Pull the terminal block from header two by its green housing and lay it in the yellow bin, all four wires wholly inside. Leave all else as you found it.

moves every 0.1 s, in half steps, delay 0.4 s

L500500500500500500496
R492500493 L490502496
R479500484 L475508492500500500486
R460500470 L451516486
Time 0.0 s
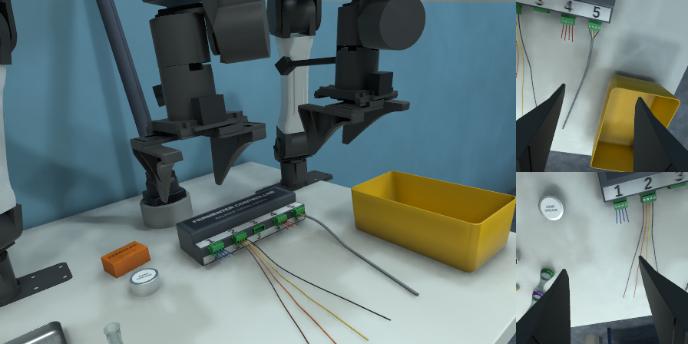C518 R472536356497600501579502562075 L523535387499600500579500561075

R442498457 L428524479501500498489
R431496448 L410530475
R425496445 L402532470500500500491
R433498452 L402536470
R448500462 L405542472501500498495
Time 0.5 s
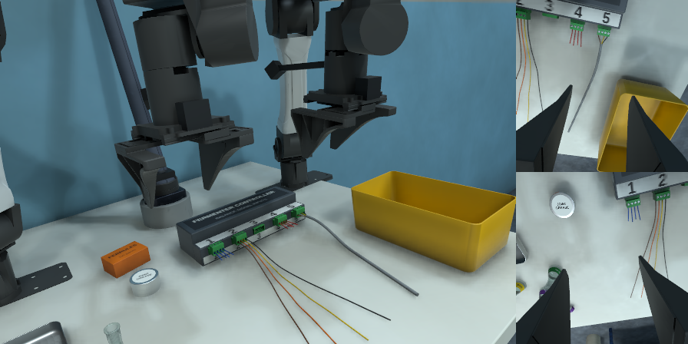C518 R467537352496600501579503562075 L516536385499600500579501561051

R467500477 L419552477
L438562483
L461564490
L481556497
R498500499 L494538500
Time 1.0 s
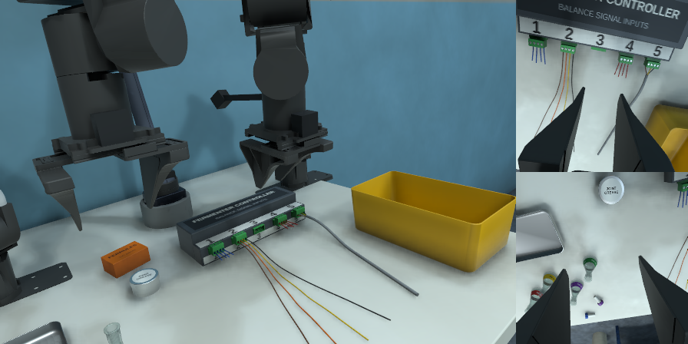C518 R453536341497600501579502562075 L493545378500600500579500561036

L499522502
hold
hold
L499504502
L490512499496500499500
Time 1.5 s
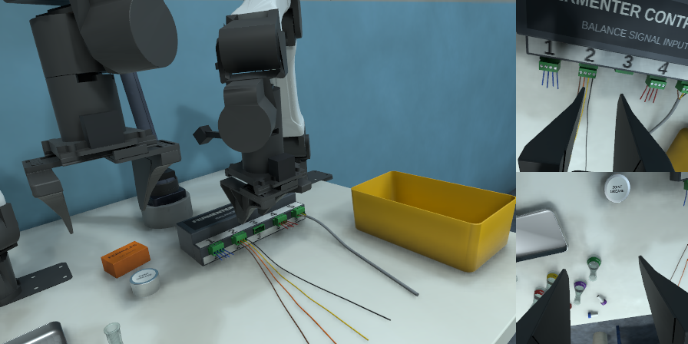C518 R452536340496600501579502562075 L486557375500600499579500561036

L483520495491498498500
L477528496489498498500
L477530493489498498500
L483528495
L490524496494500500500
L496516499
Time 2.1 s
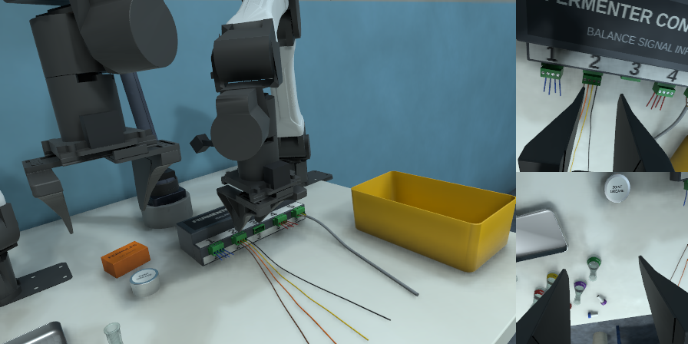C518 R452536340496600501579502562075 L484560375501600496579502561036

hold
hold
hold
L499504502500500500464
hold
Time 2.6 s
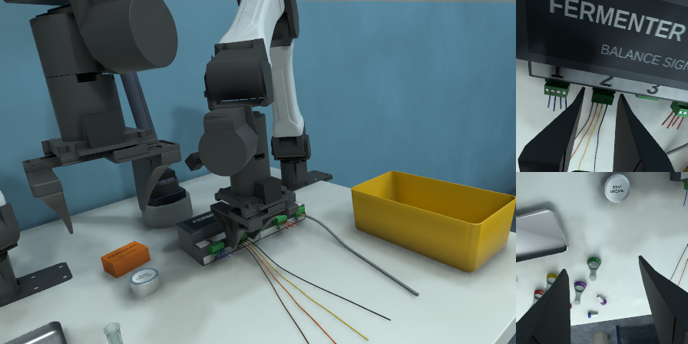C518 R452536340496600501579502562075 L481566374501600491579505562036

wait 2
L506500487495498496500
L519496463485496492500
L528492437475494489500
L544486411465490483500
L555480389455486479500
L565476368446482477500
L575470353440480474500
L581466340434478472500
L586462331431476469500
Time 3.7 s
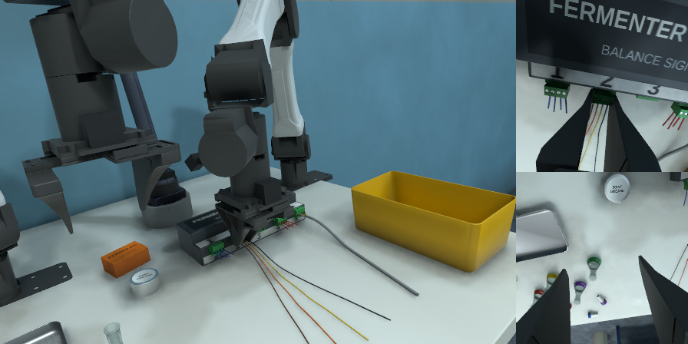C518 R452536340496600501579502562075 L483566373502600491578504562019

L592458322425474467500
L588456327427476468500
L546466402
L508480457481498491500
hold
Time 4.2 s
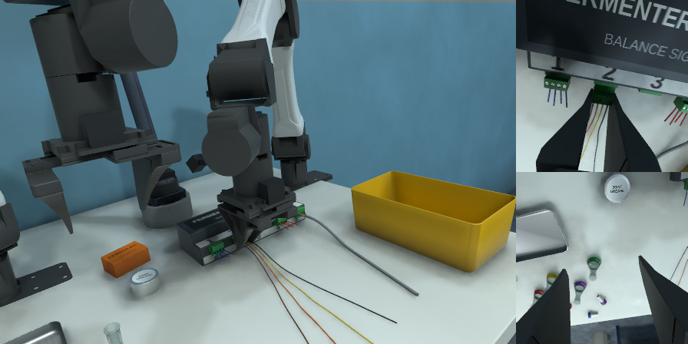C518 R452536340496600501579502562075 L487565367508598483576505565018

hold
hold
L500486494496500499500
L501468496494500500500
L501442498493500502500
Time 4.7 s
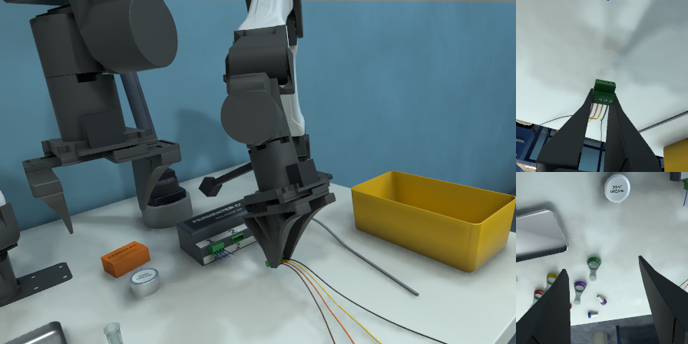C518 R452536340496600501579502562075 L496560350520590461571514569018

L500418500490500502500
L500398500488500505500
L502388504489500506500
L506382508489498506500
L512386511489498506500
L520390517490498505500
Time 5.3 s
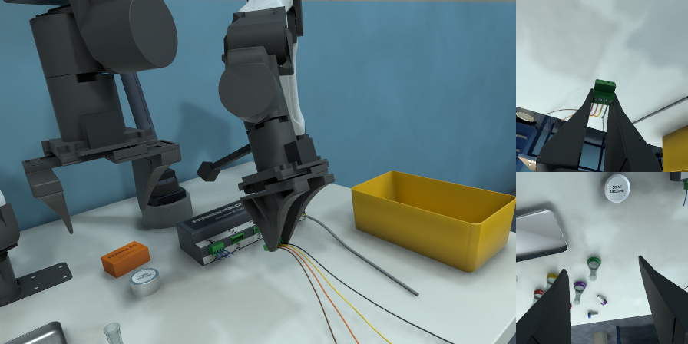C518 R452536340496600501579502562075 L496551350519589458571517569018

L526392522492496503500
L536396532493494502500
L547406541496494502500
L559420551497492500500
L566434558497490497500
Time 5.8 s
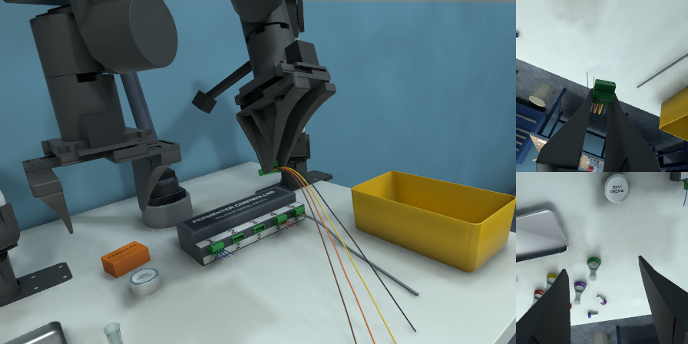C518 R452536340496600501579502562075 L498525352516586451569526568018

L572450563500490494500
L575462563502490494500
L580476567504490493500
L577486567502490491500
L574494564502490491500
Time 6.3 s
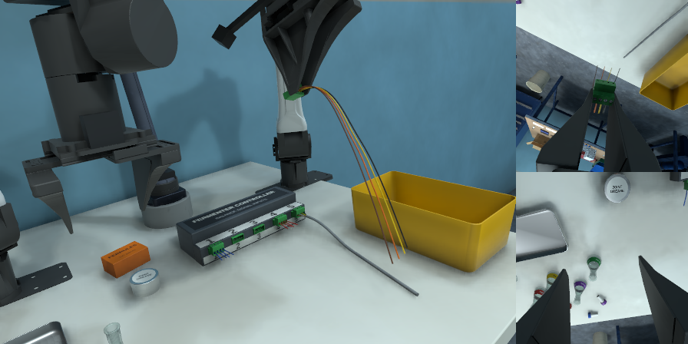C518 R452536340496600501579502562075 L511505362519584450564528571018

L566500558504490493500
L553502546504492495500
L536502532501494496500
L520500517
hold
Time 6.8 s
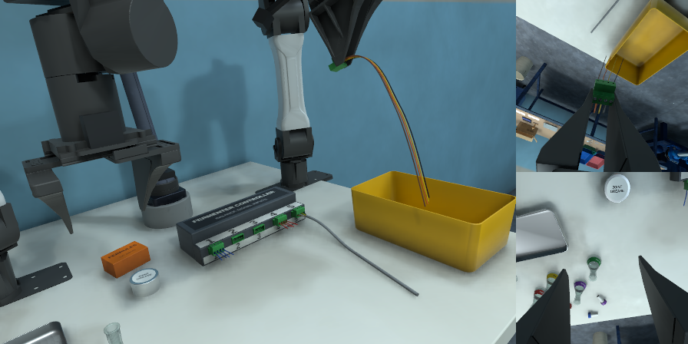C518 R452536340496600501579502562075 L529499378529584454559522577018

L502498501500500500500
hold
hold
hold
hold
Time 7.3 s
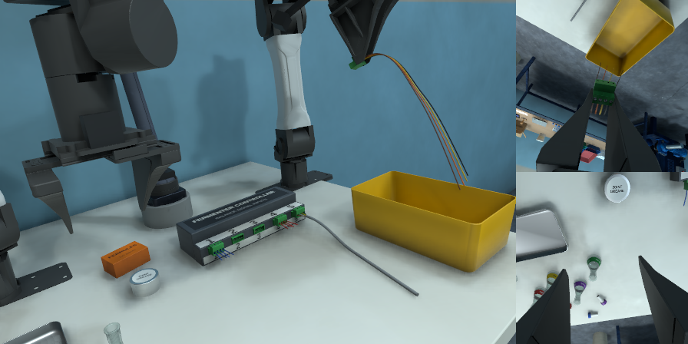C518 R452536340496600501579502562075 L537500385534584457557519580018

hold
hold
hold
hold
hold
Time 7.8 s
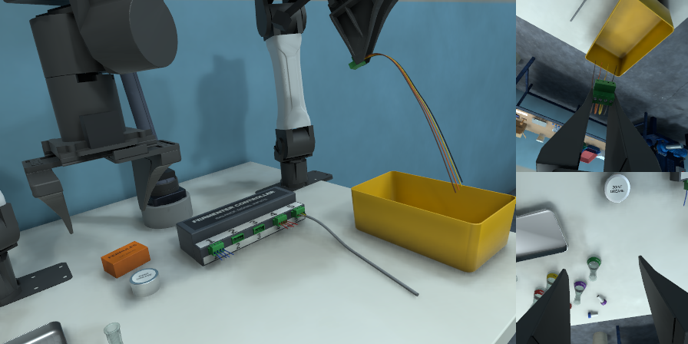C518 R452536340496600501579502562075 L537500385534584457557518580018

hold
hold
hold
hold
hold
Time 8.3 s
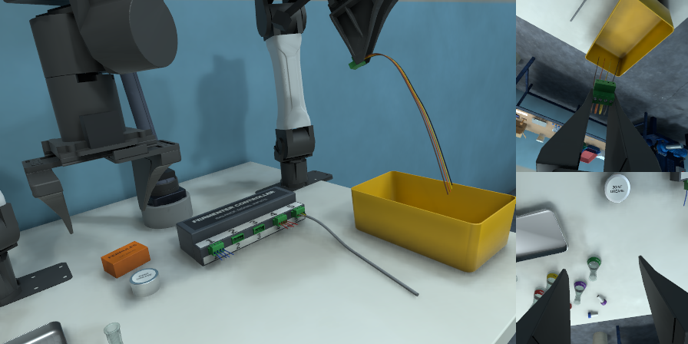C518 R452536340496600501579502562075 L537500385534584457557518580018

hold
hold
hold
hold
hold
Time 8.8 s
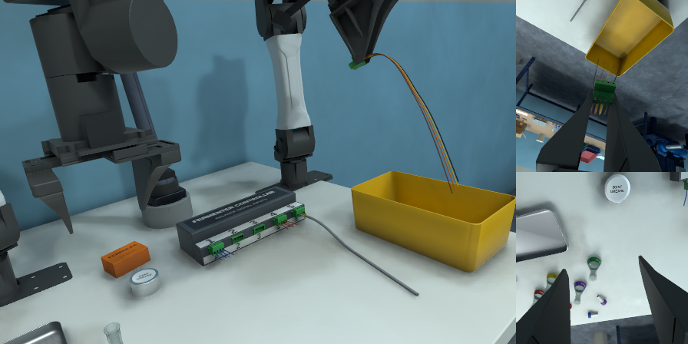C518 R452536340496600501579502562075 L537500385534584457557518580018

hold
L508516499506496502500
L520536499513492503500
L537554509520492507500
L555560522522494508500
L567564532525494511500
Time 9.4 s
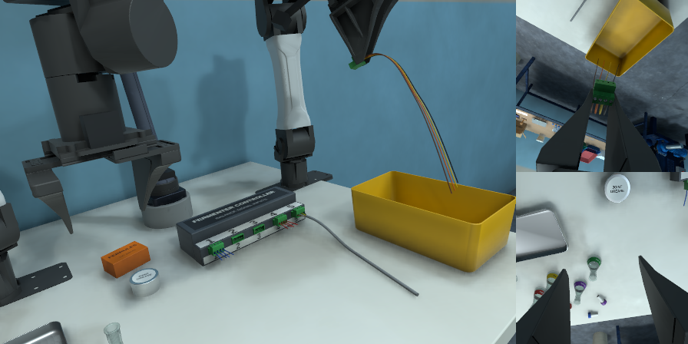C518 R452536340496600501579502562075 L538500385534584457556518581018

L567566532525498511500
L551578523526508512500
L529590515526518512500
L506592502525526511500
L490590494522532508500
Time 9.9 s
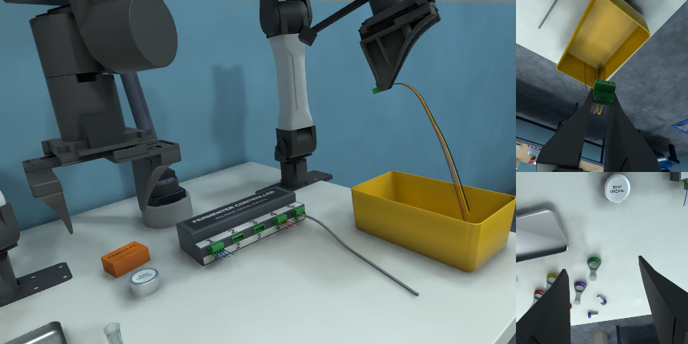C518 R452536340496600501579502562075 L549513389530592474551507586018

L484590488519536509500
L479592487518538510500
L479592487515536510500
L479590490515532510500
L485584492511526509500
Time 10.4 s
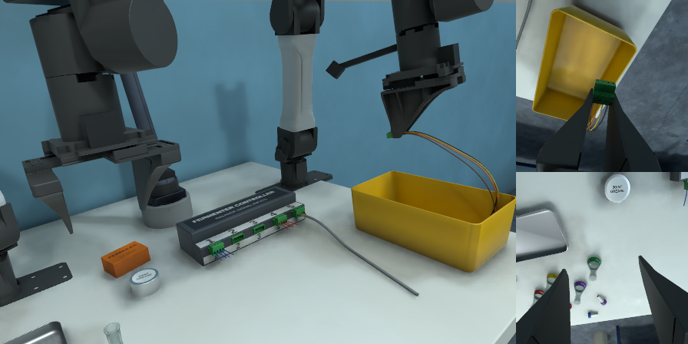C518 R452536340496600501579502562075 L553534391518598489567496575018

L490576496508518507500
L493568499
L496560499
L497556500
L496548502
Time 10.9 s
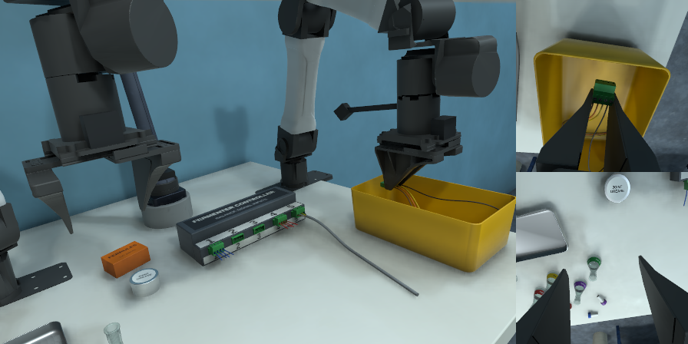C518 R452536340496600501579502562075 L549556388509599496584495554018

L497530503
L499514502
hold
hold
L497504500500502500513
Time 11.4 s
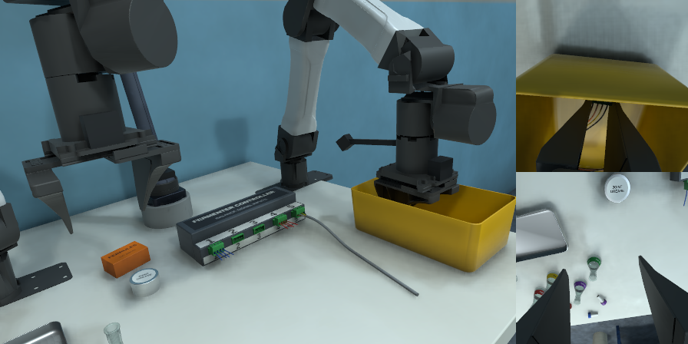C518 R452536340496600501579502562075 L549569388508600497585495553018

hold
hold
hold
L498492499
L498472499
L500446500
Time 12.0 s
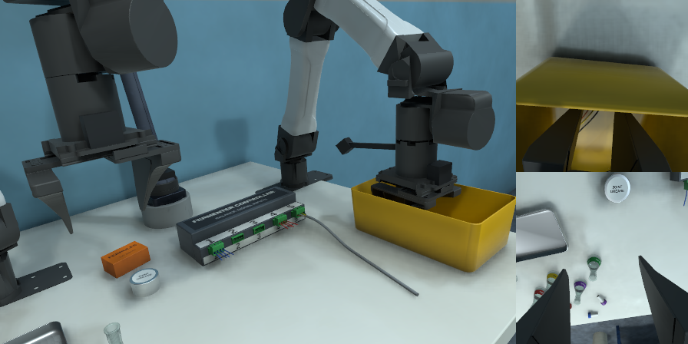C518 R452536340496600501579502562075 L549569388509600496585495552031

L501420496
L500404494
L500398497
L492402509500500500525
L480410525
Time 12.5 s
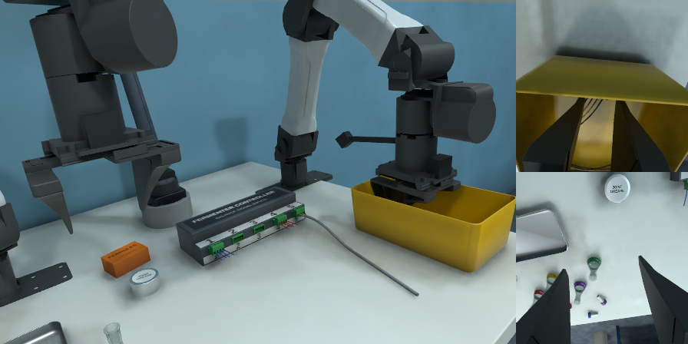C518 R452536340496600501579502562075 L549565388508600498585495552031

L475422534500500500537
L474440533
L482462524500498500500
hold
hold
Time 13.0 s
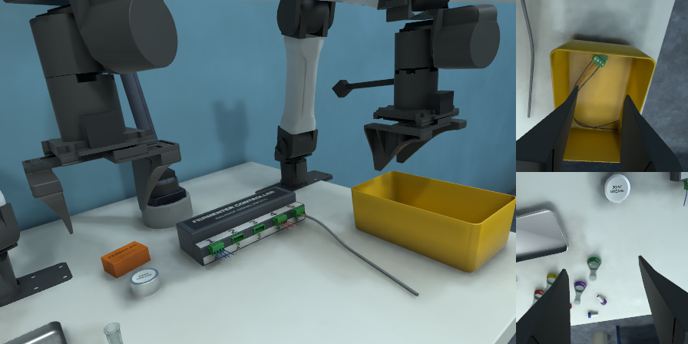C518 R452536340496600501579502562075 L547542390508600497585494552057

hold
hold
hold
hold
hold
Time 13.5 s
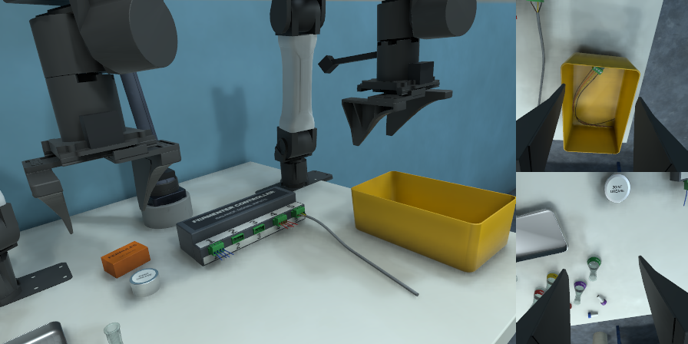C518 R452536340496600501579502562075 L544535395508600498585495553075

hold
hold
hold
hold
hold
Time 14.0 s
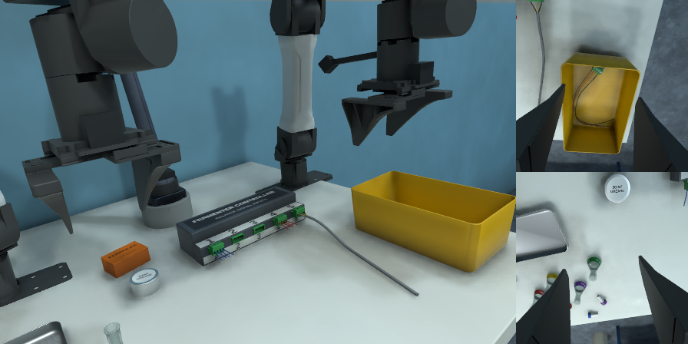C518 R452536340496600501579502562075 L544535395508600498585495552075

hold
hold
hold
hold
hold
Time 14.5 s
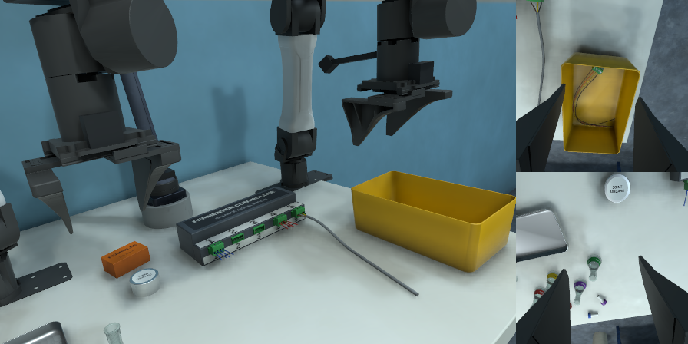C518 R452536340496600501579502562075 L544535395508600498585495552075

done
